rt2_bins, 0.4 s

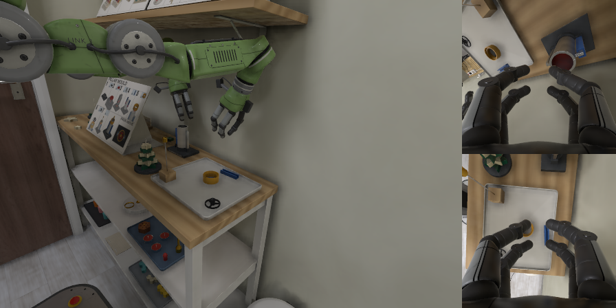R 572 -246 179, 1 41 -91, 100 1 2, 21, tips 18 -19 147, 18 18 147, -18 18 147, -18 -18 146. L 621 -13 168, 1 -37 -93, 56 77 -30, 27, tips 18 22 147, 18 -22 147, -18 -21 146, -18 22 147. Base. Camera 19 -691 403, 74 54 -40, 61 -79 7

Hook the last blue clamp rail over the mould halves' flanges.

0 141 115 120 125 127 129 212 128 128 128 128 128 128 128 128 128 128 128 128 127 117 131 126 104 74 200 128 128 128 128 128 128 128 128 128 128 128 128 128 128 128
